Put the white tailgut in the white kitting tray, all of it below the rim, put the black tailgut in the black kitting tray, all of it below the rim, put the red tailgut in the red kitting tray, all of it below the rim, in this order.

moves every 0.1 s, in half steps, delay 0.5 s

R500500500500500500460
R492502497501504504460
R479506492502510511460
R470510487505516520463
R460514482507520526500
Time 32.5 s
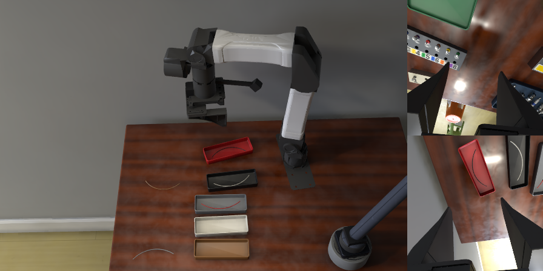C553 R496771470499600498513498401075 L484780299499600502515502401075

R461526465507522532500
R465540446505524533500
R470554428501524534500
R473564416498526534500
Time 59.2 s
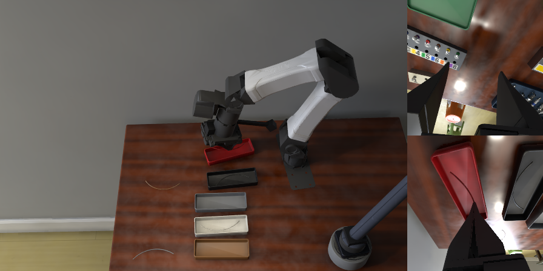C553 R499800462474597499531508405000 L484780299499600502515502401075

R480528510497506479500
R480534510497506476500
R481534506497504479500
R481530503497502481500
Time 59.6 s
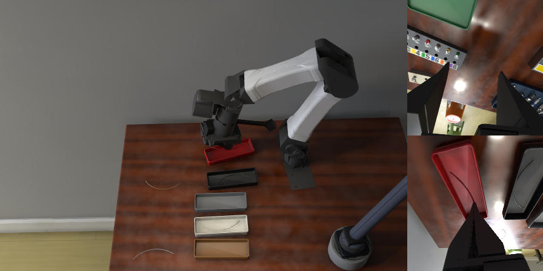C553 R499799462474597499531508405000 L484780299499600502515502401075

R482522500496502487500
R480512502498502491510
R479504500
R482500500
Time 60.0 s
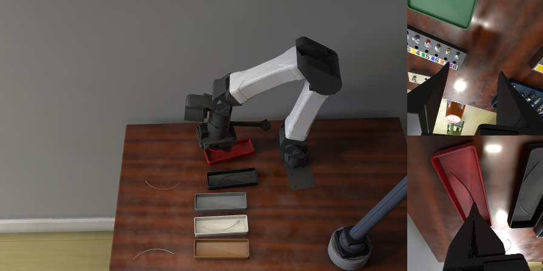C553 R499805463488599499529503404000 L484780299499600502515502401075

hold
R486498499498502504500
R482488500499502511500
R476476500500502518500
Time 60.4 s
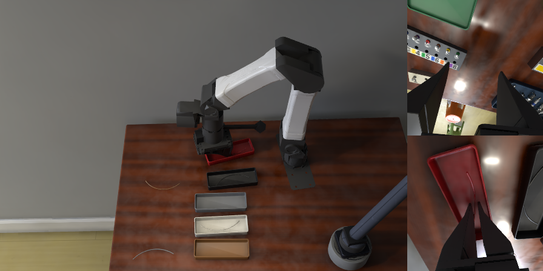C553 R498808463496600499529500404010 L484780299499600502515502401075

R472462501500502527500
R467450503501502534500
R470446503500502535500
R474454502500500530500
R482468500500500521500
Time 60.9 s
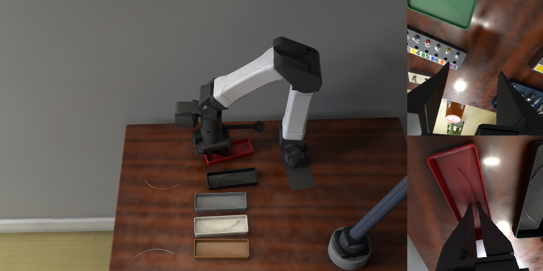C553 R498808463496600499529500404010 L484780299499600502515502401075

hold
hold
R490492501498500507500
hold
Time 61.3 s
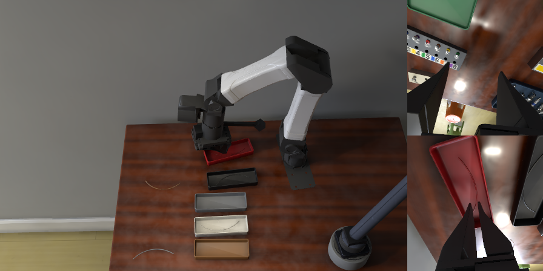C553 R495802464483599500528505404010 L484780299499600502515502401075

hold
R527488500501502499500
R554478500505502490535
R550458501505502482500
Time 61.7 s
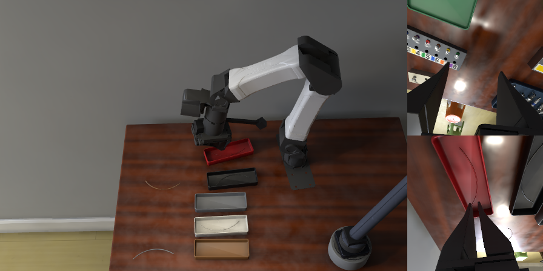C553 R494800464479598500528506404010 L484780299499600502515502401075

R534440502504502472500
R514424504506502465500
R490410504506502468500
R481414503506502468500
R484426503506502468500
R483442505
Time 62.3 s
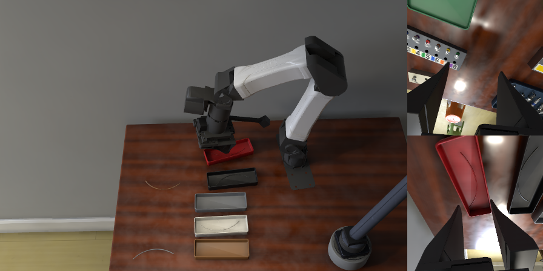C553 R498796463482598500528505404045 L484780299499600502515502401075

R483456505
R493472504505502485500
hold
hold
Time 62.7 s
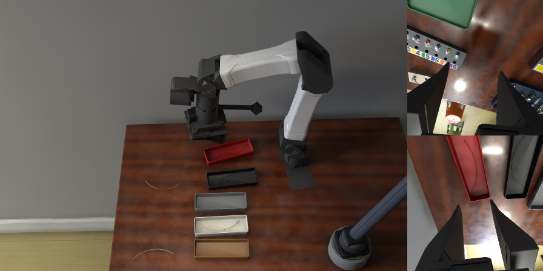C553 R492784463491600501529503404045 L484780299499600502515502401075

hold
hold
hold
hold
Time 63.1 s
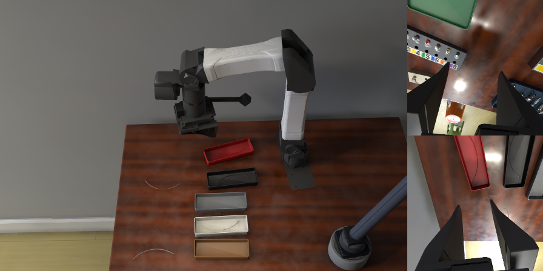C553 R488779464497600501529502404045 L484780299499600502515502401075

hold
hold
hold
hold
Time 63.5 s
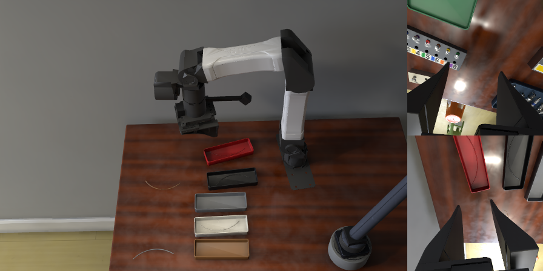C553 R489779464499600501528502404045 L484780299499600502515502401075

hold
hold
hold
hold
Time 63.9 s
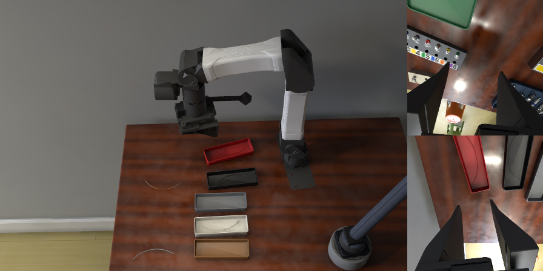C553 R489779464499600501528502404045 L484780299499600502515502401075

hold
hold
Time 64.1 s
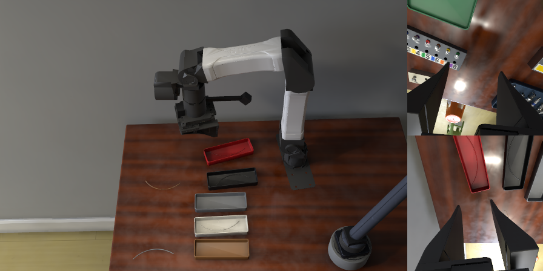C553 R489779464499600501528502404045 L484780299499600502515502401075

hold
hold
hold
hold
hold
hold
hold
hold
R500496503
done
